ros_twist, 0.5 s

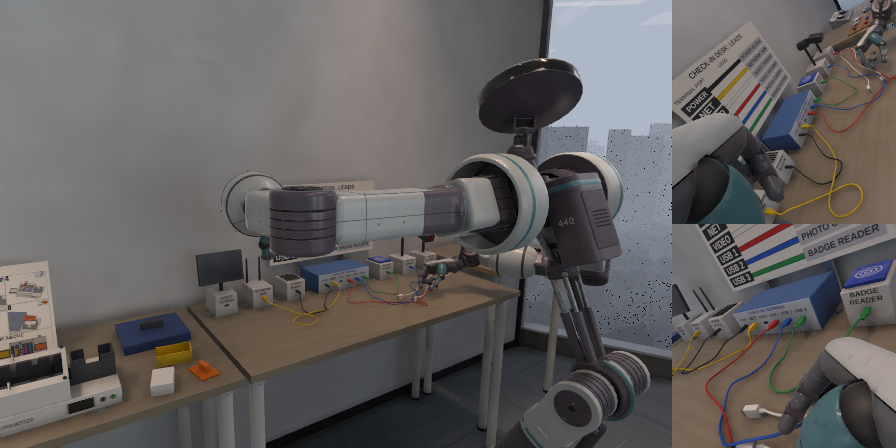R 624 -214 847, -27 78 -57, 95 30 -4, 11, tips 22 36 153, 23 79 154, 9 54 92. L 595 493 1086, 14 -10 -98, -60 78 -17, 9, tips 24 -38 133, 26 -80 135, 9 -54 93. Base. Camera -558 1058 1425, 81 -56 -18, -57 -82 0

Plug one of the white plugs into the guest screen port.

right_twist: {linear: {x: 0.000, y: 0.003, z: -0.016}, angular: {x: 0.00, y: 0.00, z: 0.00}}
right_gripper: {position: 0.012}
right_thumb: {thumb_x: 0.000, thumb_y: 0.000, thumb_z: 0.000}
right_index: {index_x: 0.000, index_y: 0.000, index_z: 0.000}
right_middle: {middle_x: 0.000, middle_y: 0.000, middle_z: 0.000}
left_twist: {linear: {x: 0.000, y: 0.000, z: 0.000}, angular: {x: 0.00, y: 0.00, z: 0.00}}
left_gripper: {position: 0.009}
left_thumb: {thumb_x: 0.000, thumb_y: 0.000, thumb_z: 0.000}
left_index: {index_x: 0.000, index_y: 0.000, index_z: 0.000}
left_middle: {middle_x: 0.000, middle_y: 0.000, middle_z: 0.000}
cmd_vel: {linear: {x: 0.000, y: 0.000}, angular: {z: 0.000}}
